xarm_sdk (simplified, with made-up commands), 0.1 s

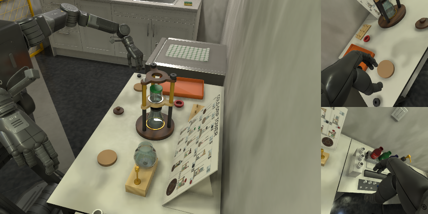R 398 -267 343, 0 0 -100, 94 -34 0, 69, tips 16 5 124, 21 90 125, 4 89 125, -10 40 66, -21 39 60. L 318 636 122, -1 -1 -100, -89 46 0, 44, tips 15 -17 124, 24 -76 125, 6 -76 126, -10 -40 66, -22 -39 60. Base. Camera 754 -564 803, -17 78 -61, 97 24 4
right.set_servo_cartesian([397.9, -267.4, 343.2, 179.9, 0.0, 70.1])
right.set_gripper_position(615)
right.move_thumb(15.5, 5.2, 124.3)
right.move_index(21.1, 89.9, 125.2)
right.move_middle(3.6, 89.4, 124.9)
right.move_ring(-9.9, 40.2, 66.3)
right.move_little(-21.4, 39.2, 59.8)
left.set_servo_cartesian([318.3, 636.0, 121.7, 179.8, -0.6, -117.4])
left.set_gripper_position(388)
left.move_thumb(14.7, -17.3, 124.2)
left.move_index(23.8, -76.2, 125.3)
left.move_middle(6.2, -76.0, 125.6)
left.move_ring(-10.3, -39.9, 66.1)
left.move_little(-21.6, -38.6, 59.7)
base.move(0.0, 0.0, 0.0)

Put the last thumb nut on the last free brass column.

right.set_servo_cartesian([398.3, -267.2, 342.9, 179.9, 0.0, 70.1])
right.set_gripper_position(613)
right.move_thumb(15.4, 5.4, 124.3)
right.move_middle(3.6, 88.8, 125.7)
right.move_ring(-10.4, 39.9, 66.2)
right.move_little(-21.2, 39.2, 59.9)
left.set_servo_cartesian([318.4, 665.6, 100.8, 180.2, -0.2, -107.9])
left.set_gripper_position(386)
left.move_thumb(14.8, -17.1, 124.2)
left.move_index(24.1, -76.5, 125.2)
left.move_middle(6.2, -76.1, 125.5)
left.move_ring(-10.4, -39.9, 65.8)
left.move_little(-21.0, -38.6, 59.9)
base.move(-0.1, 0.0, 0.0)
